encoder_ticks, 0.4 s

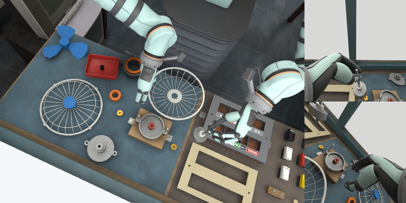R joints 87 42 -104 116 57 -84 137, 450 -78 138, 4 1 -100, 100 0 4, 39, tips 13 15 105, 20 64 105, 5 68 105. L joints 24 31 -17 120 49 -83 101, 508 133 237, 25 -65 -72, -93 -36 -1, 0, tips 13 -33 104, 20 -44 105, 6 -47 105. Torso joints 297. Base. Camera 714 -15 756, -38 -5 -93, -38 92 11
3033,2531,869,3371,2692,1095,3608,39,13,15,105,20,64,105,5,68,105,2325,2402,1851,3418,2606,1098,3196,0,13,-33,104,20,-44,105,6,-47,105,297,0,0,2048

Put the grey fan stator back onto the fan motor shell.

2939,2630,786,3518,2519,1033,3708,30,13,22,104,20,60,104,5,61,104,2326,2402,1851,3418,2607,1096,3197,0,13,-45,99,19,-41,104,5,-39,101,297,0,0,2048
